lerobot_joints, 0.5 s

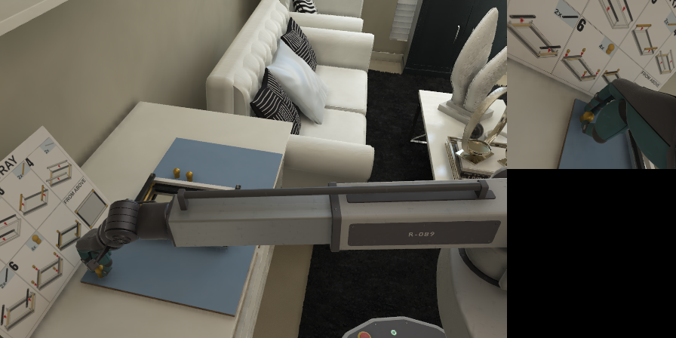R joints -14 83 282 -18 -52 34, 878 210 35, 0 1 -100, 98 -21 0, 16, tips 15 31 122, 24 62 123, 7 62 122, -8 30 74, -17 31 66. Torso joints 614. Base. Camera 365 696 839, 22 -75 -63, -96 -29 2
{"j1.pos": -14.4, "j2.pos": 83.3, "j3.pos": 282.0, "j4.pos": -17.6, "j5.pos": -51.5, "j6.pos": 34.1, "grip.pos": 17, "thumb_x.pos": 14.8, "thumb_y.pos": 31.2, "thumb_z.pos": 121.8, "index_x.pos": 23.7, "index_y.pos": 61.7, "index_z.pos": 122.5, "middle_x.pos": 6.5, "middle_y.pos": 62.4, "middle_z.pos": 122.2, "ring_x.pos": -8.4, "ring_y.pos": 30.5, "ring_z.pos": 73.9, "little_x.pos": -17.5, "little_y.pos": 30.9, "little_z.pos": 65.7, "t1.pos": 614.2, "forward.pos": 0.0, "left.pos": 0.0, "turn_left.pos": 0.0}

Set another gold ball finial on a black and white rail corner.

{"j1.pos": -14.3, "j2.pos": 84.8, "j3.pos": 279.9, "j4.pos": -17.2, "j5.pos": -52.9, "j6.pos": 33.4, "grip.pos": 1, "thumb_x.pos": 15.8, "thumb_y.pos": 36.2, "thumb_z.pos": 120.3, "index_x.pos": 23.4, "index_y.pos": 59.2, "index_z.pos": 121.8, "middle_x.pos": 6.6, "middle_y.pos": 59.4, "middle_z.pos": 121.6, "ring_x.pos": -8.3, "ring_y.pos": 29.2, "ring_z.pos": 68.8, "little_x.pos": -16.4, "little_y.pos": 31.2, "little_z.pos": 62.6, "t1.pos": 614.3, "forward.pos": -0.1, "left.pos": 0.0, "turn_left.pos": 0.0}
